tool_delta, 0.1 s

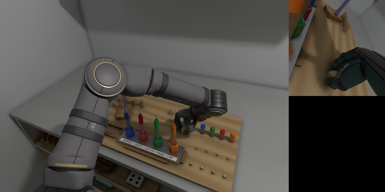R 101 526 487, 0 100 0, -54 0 84, 24, tips 13 21 105, 20 58 105, 5 58 106. Base. Camera 1354, -5 59 81, 100 9 0

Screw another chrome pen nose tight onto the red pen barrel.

R500500503500500500501t500500500i500501500m500499500 B500500500
